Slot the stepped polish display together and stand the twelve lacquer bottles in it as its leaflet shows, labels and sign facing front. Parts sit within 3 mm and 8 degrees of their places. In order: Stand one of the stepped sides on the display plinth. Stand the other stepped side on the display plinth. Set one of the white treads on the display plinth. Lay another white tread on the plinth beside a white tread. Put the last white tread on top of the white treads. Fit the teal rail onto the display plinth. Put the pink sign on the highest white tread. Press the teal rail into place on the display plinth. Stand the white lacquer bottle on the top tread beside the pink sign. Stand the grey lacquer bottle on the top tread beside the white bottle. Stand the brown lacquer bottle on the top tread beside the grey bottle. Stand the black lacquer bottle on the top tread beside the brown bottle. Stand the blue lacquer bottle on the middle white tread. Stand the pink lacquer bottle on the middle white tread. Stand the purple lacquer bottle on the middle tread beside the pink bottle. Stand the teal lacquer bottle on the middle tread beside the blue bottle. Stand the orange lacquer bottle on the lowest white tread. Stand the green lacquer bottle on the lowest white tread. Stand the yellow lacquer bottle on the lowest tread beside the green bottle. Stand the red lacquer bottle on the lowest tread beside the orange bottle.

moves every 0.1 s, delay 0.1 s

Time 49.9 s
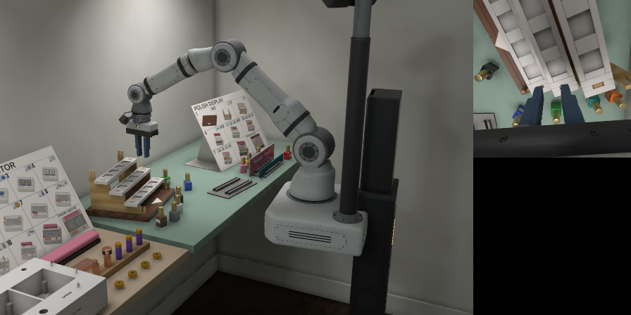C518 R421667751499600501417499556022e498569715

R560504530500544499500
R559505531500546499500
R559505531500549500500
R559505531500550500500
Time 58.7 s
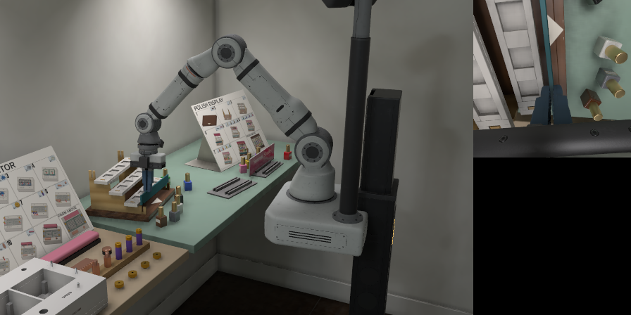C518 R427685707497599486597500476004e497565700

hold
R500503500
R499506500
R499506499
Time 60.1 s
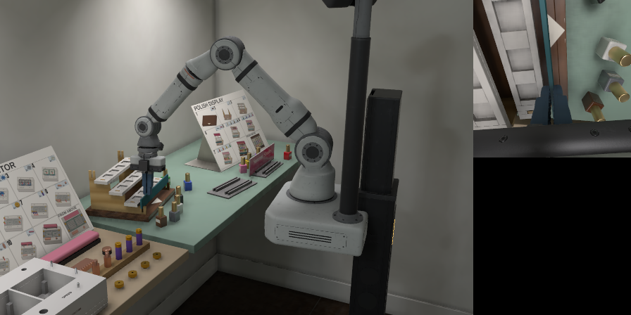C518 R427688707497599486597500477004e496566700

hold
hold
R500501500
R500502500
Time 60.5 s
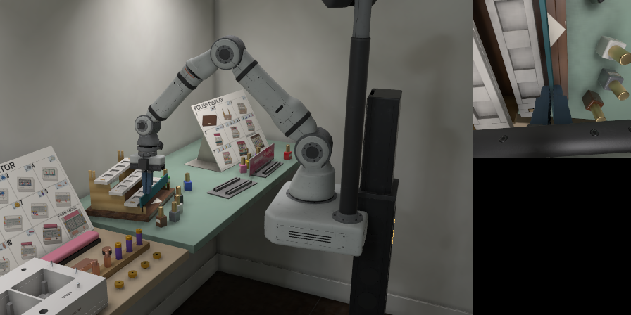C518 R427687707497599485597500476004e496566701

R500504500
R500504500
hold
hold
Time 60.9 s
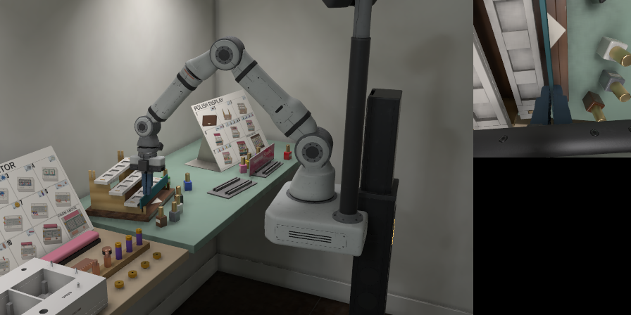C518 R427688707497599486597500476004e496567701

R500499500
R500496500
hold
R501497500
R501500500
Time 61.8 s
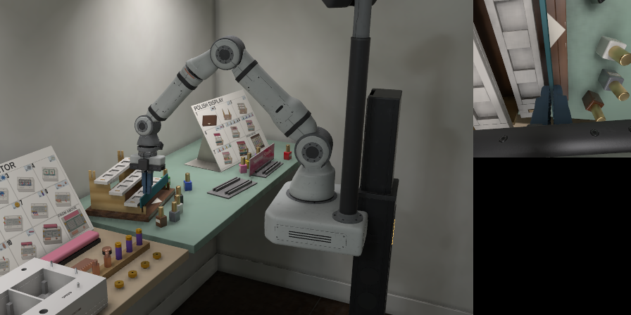C518 R427687707497599486597500476004e496566701

hold
hold
R500498500
R500495500
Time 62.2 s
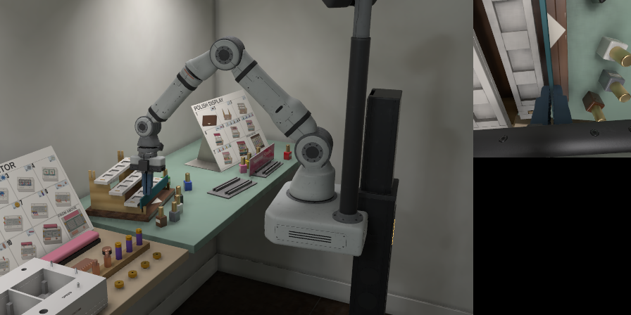C518 R427688707497599485597500476004e496567701

hold
R501497500
R501500500
R501502500
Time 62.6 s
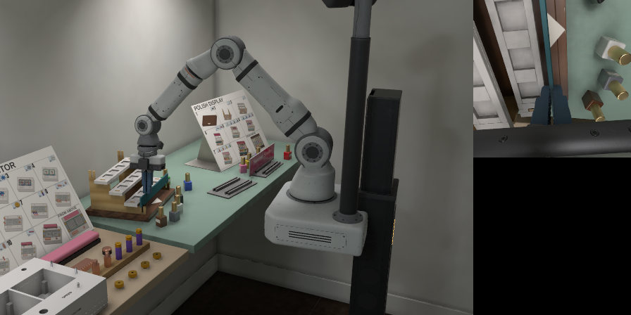C518 R427687707497599486597500476004e496566701

R500504500
R500505500
hold
hold
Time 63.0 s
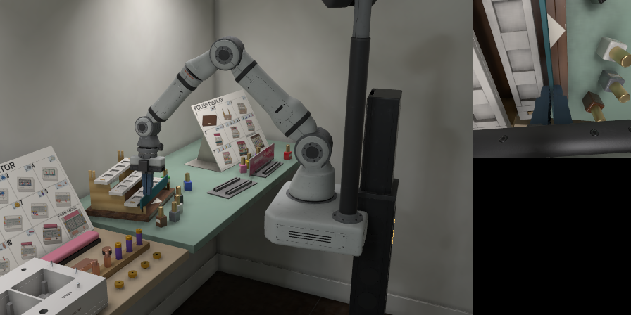C518 R427688707497599485597500476004e496567701

hold
R500501500501500500500
R500502500502500500500
R501501501502500500500
R501500502
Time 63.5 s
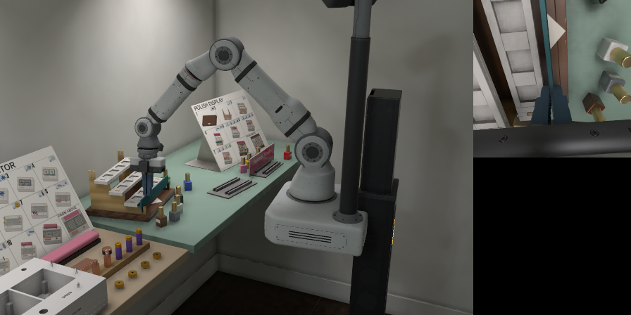C518 R427689707497599487597500477004e495567700

hold
R500501501
R500503501
R500505501
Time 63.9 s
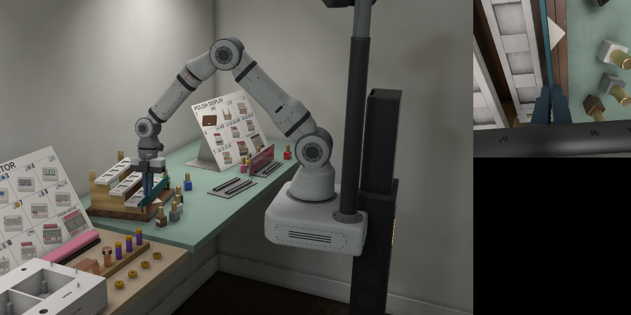C518 R427689708497599487597500476004e495567700

hold
hold
hold
R500500500500500500518
hold
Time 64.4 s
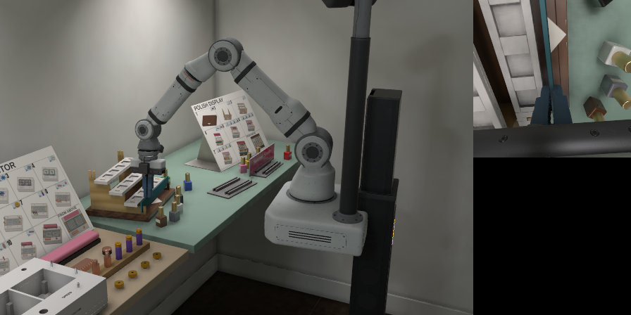C518 R427690708497599488597500476004e495568701

hold
hold
hold
hold
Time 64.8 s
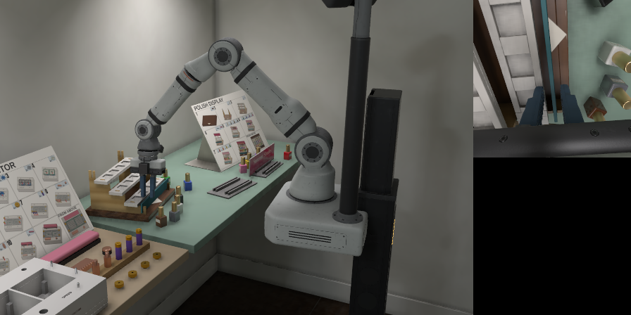C518 R427691708497599487597500476022e495568701

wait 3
Re498498500
Re495495501
Re492493501
Re491492502
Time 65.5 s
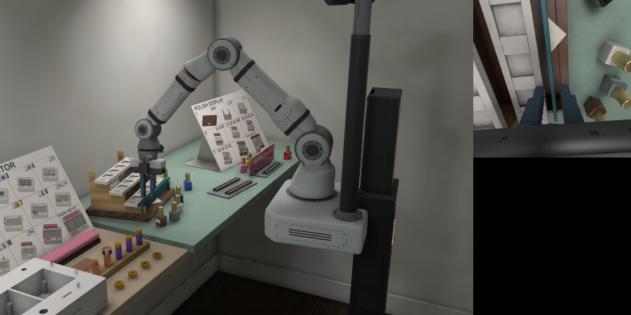C518 R427690708497599487597500477022e494567701

Re491492502
Re491492502
Re493493501
Re495494501
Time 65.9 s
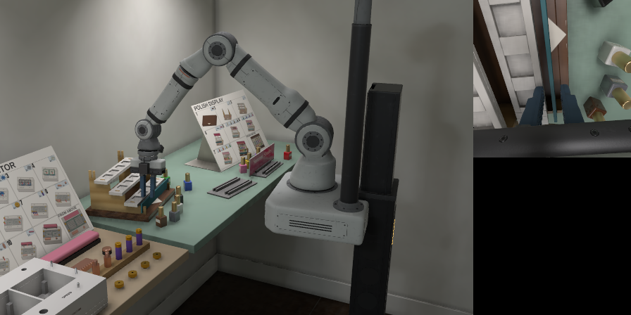C518 R427690708497599487597500477022e490564702

hold
hold
hold
R502492501500500500503
R505484504
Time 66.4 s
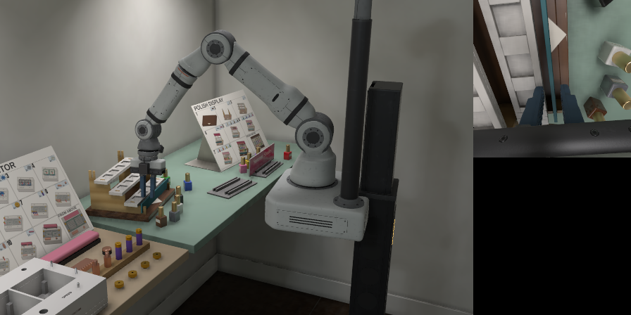C518 R427691708497599487597500477022e489562702

R515478516501501500500
R527478529
R537482540501502499500
R542488546501502499500
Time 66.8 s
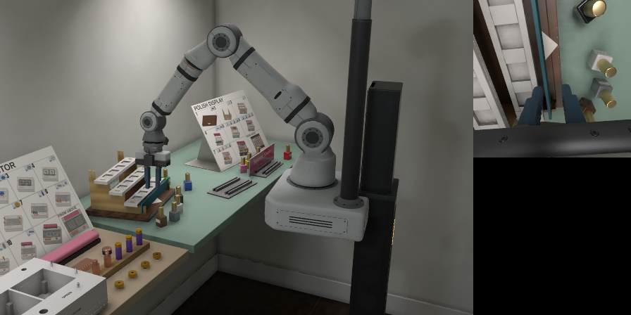C518 R433683714497599488597500476025e495556704

R544493548502502499500
R544495549502503500500
R545495549502503499500
R545495549502503499500
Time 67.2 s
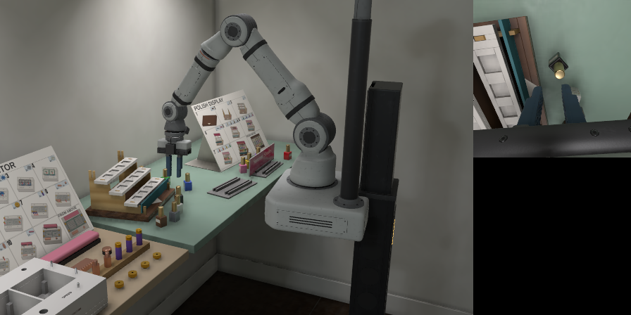C518 R450680733497599490596500472025e506550713

R544495549502503499500
R545496549502503499500
R545496550503503499500
R545496549503503499500
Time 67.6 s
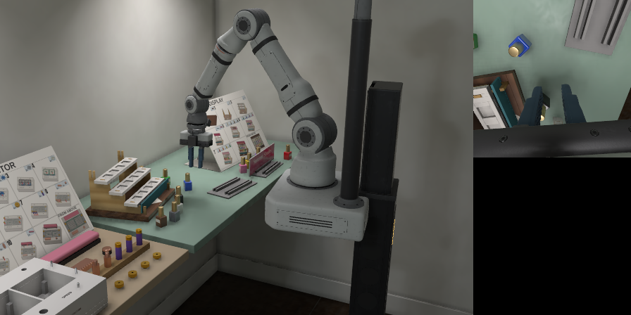C518 R468678753497600492595500468025e516546722

R544495549502503499500
R544495549502503499500
R544495550502503499500
R544496550503503499500
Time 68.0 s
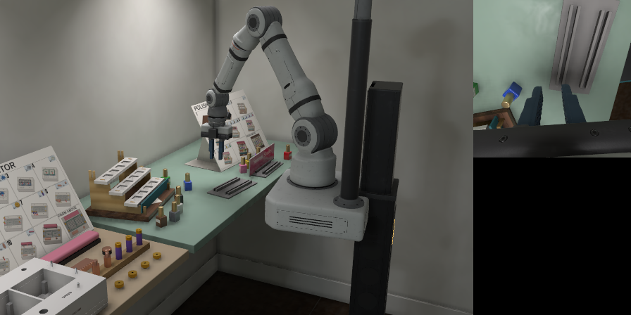C518 R486676772498600495593500464025e526545730

R544496550503503498500
R544496549502503498500
R544497549502503499500
R544500549
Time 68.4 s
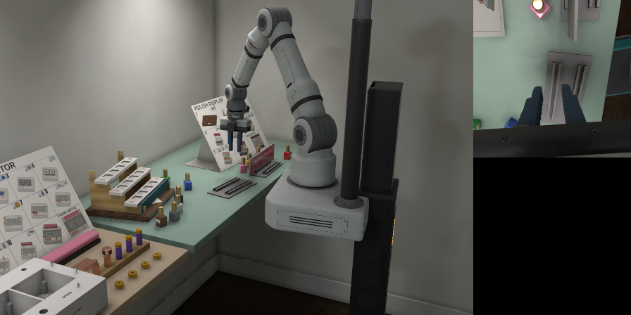C518 R504674792499600498592500460025e535546738

R540506544502502499500
R534513538
R521517524501501499500
R510517511
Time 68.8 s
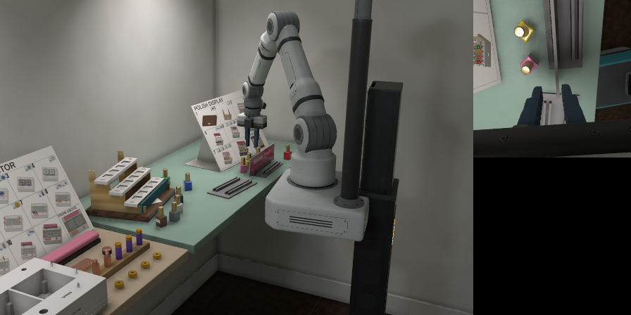C518 R521676810500600500591500458025e542551748

R502511502
hold
hold
hold
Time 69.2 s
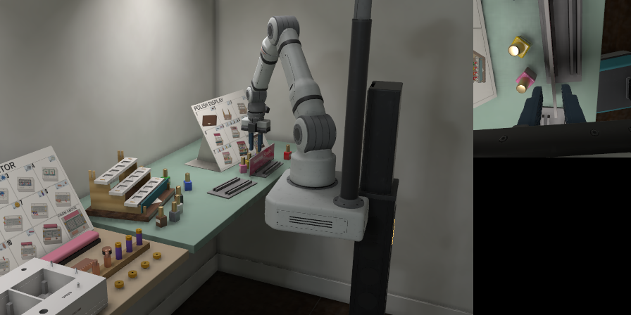C518 R523681813500600500590500457025e543554752

R500505499
R501510499
R501518500
R501521500500501500500
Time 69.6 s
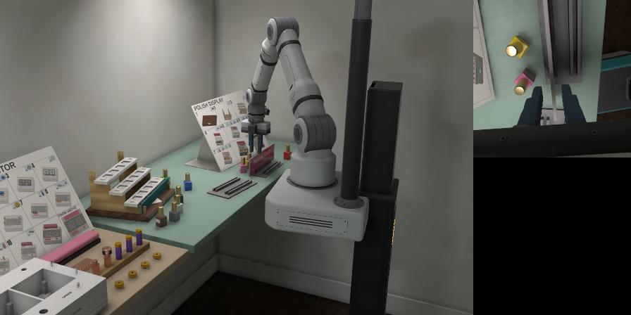C518 R524684813500600500590500457025e542555753

R500520500
R500514500
hold
R500502500
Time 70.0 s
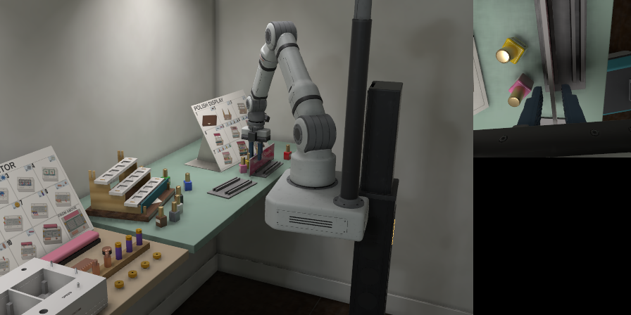C518 R524691813500600500590500457025e541559757

hold
hold
R500499500500500500475
hold
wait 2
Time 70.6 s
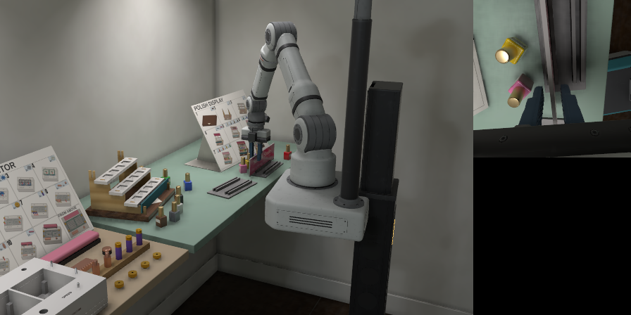C518 R524691813500600500590500457018e541560757

hold
hold
hold
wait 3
R500493500
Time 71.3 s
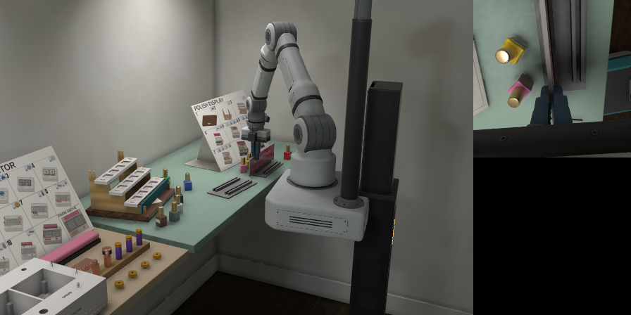C518 R524691813500600500590500457004e541560757

R499484499
R493470494500499500500
R484461487
R471459478500499500500
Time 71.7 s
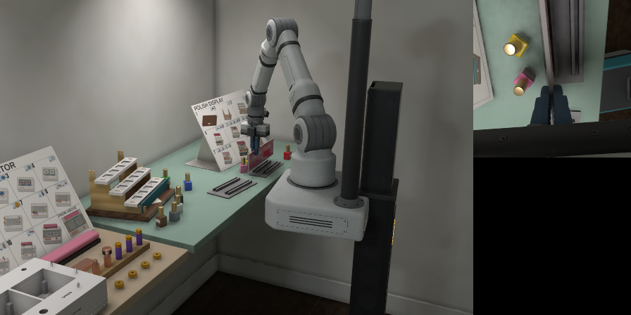C518 R522683811500600500590500457004e542556754

R460465470499498500500
R453474465
R450480463499498501500
R449483462499498501500
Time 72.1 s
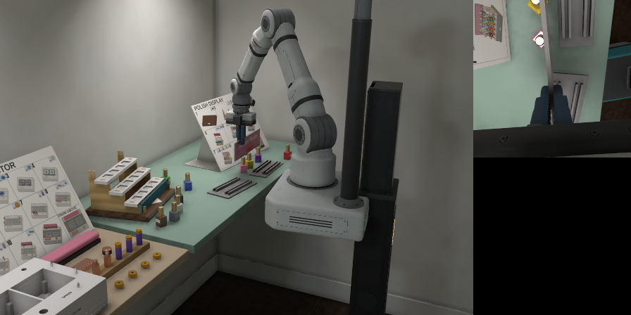C518 R506670799500600499591499459004e537547741

R449484461499497501500
R449486461
R449486462499498501500
R449486462499497501500
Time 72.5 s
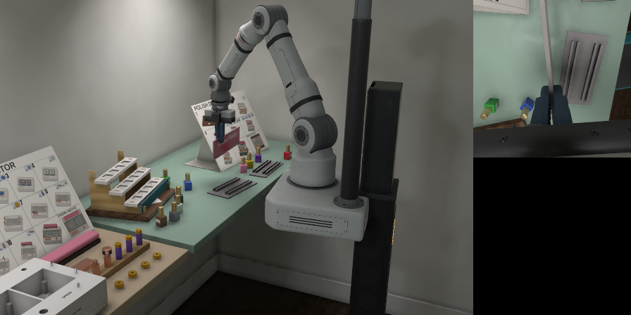C518 R485664784500600499592500462004e530544731

R449485462499497501500
R449485462499497500500
R449485462499497500500
R448486462499497501500
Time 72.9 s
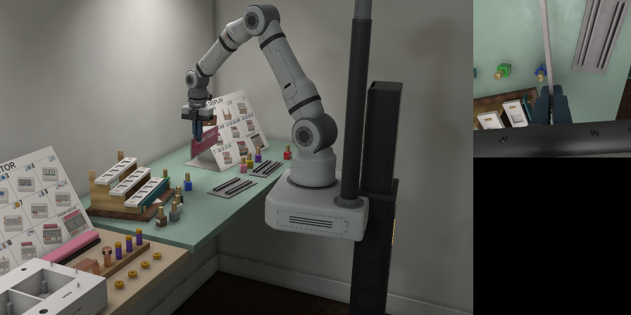C518 R464658768499600497594500466004e522543723

R449486462499498501500
R449486462499498501500
R449486462499497501500
R449486462499497501500
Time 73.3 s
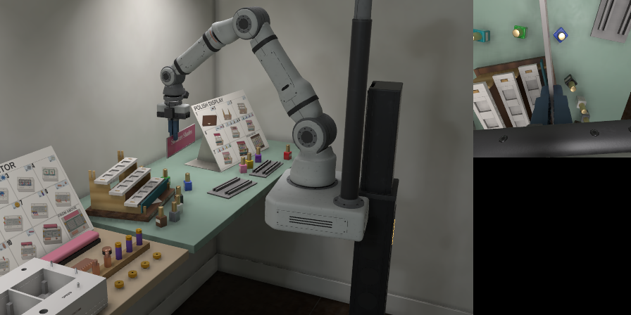C518 R443652753499600496595500469004e514545716

R449485462499497500500
R449485462499498500500
R449486462499498501500
R449486462499498501500
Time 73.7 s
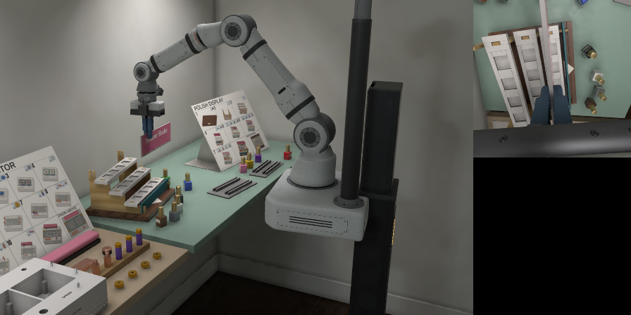C518 R423646738499600495596500472004e504550710

R448486463499498501500
R446489464499498500500
R446494467499498500500
R448503476500498501500
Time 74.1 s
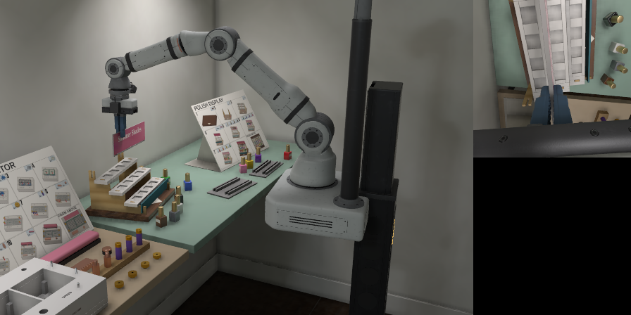C518 R401642723499600494597499475004e492560705

R453510486
R469514495500499501500
R484513500
R495506502
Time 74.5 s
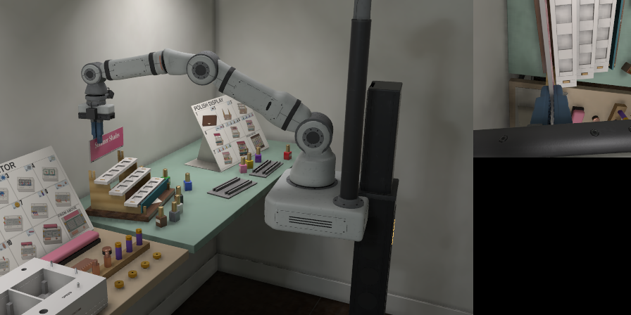C518 R385646717499600493597500477004e478579703

R499501501
hold
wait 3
R500501501500501500500
R500502501500502500500
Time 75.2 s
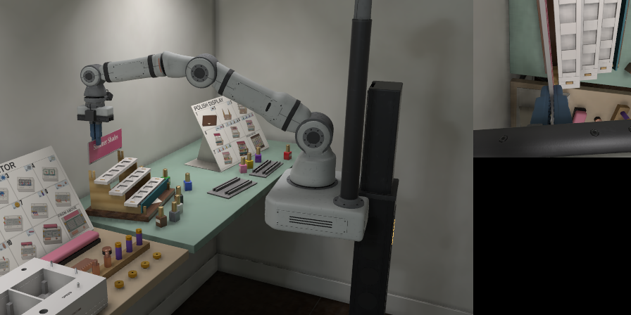C518 R385647718498600493597500477004e477581703

R500503501500501500500
R500503500500499500500
R500505500
R501506500
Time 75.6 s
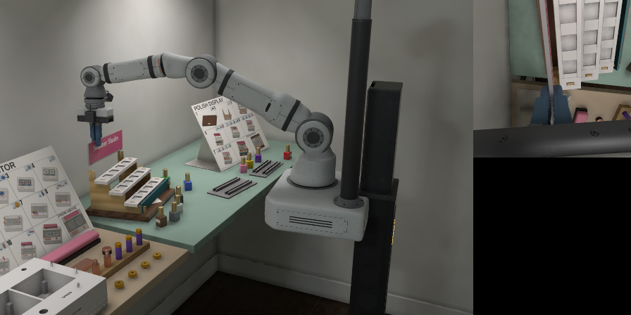C518 R384648718498600493597500476004e476581703

R502505500
R503503499
R503502499
R503501499
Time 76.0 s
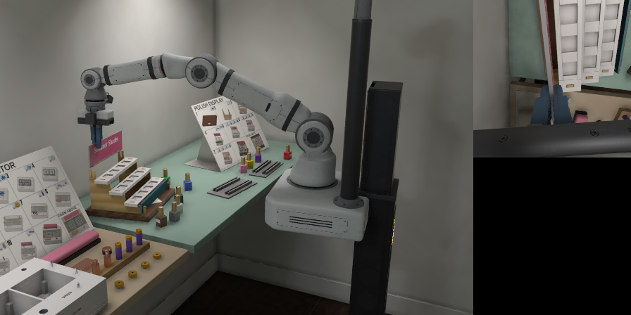C518 R385650718498600495597501477004e477581703

R503501499
R502501499
R500501500
R498502500
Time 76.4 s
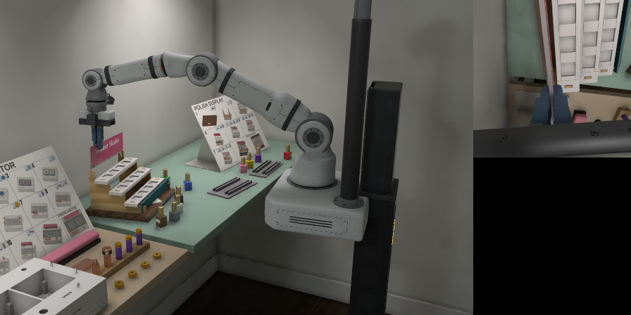C518 R386651718498600493597501477004e477580703

R497503501
hold
R500500500
hold
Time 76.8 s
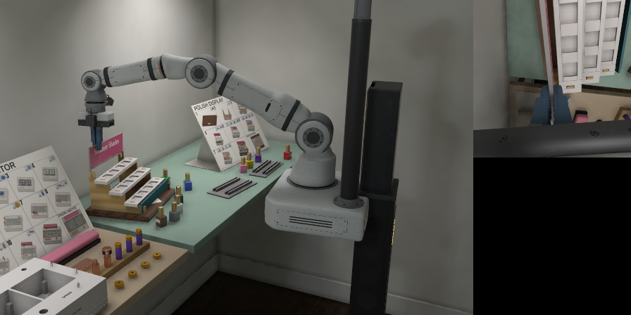C518 R385652718498600493597500476004e476582703

hold
hold
R500501499
R500503499
R500503499
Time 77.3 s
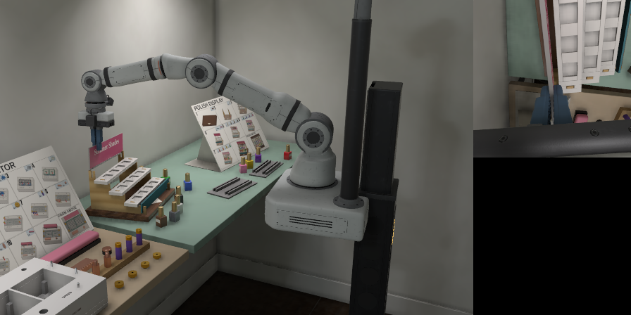C518 R385652718498600493597500476004e476581703

R500503500
R500503500
R500504500
R500504500
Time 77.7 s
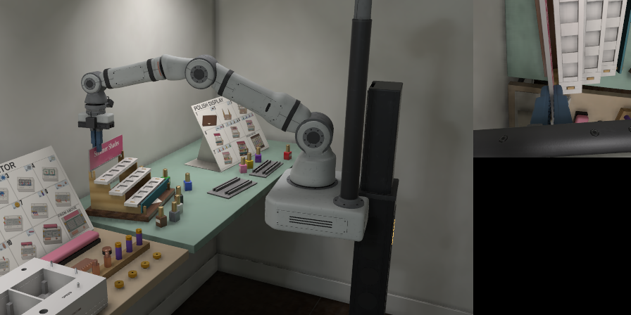C518 R385653718498600493597500476004e476582703

hold
hold
R500500500
R500498500
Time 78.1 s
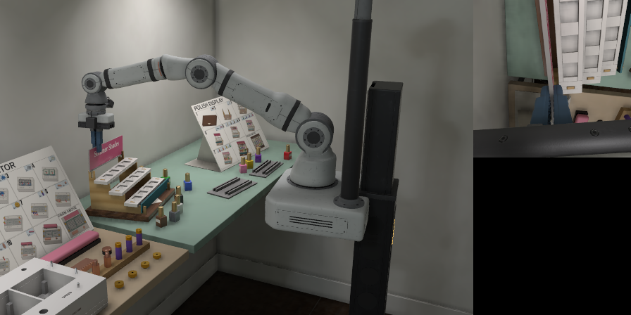C518 R385653717498600492597500476004e476582703

R500497500
hold
R501499500
R501501500
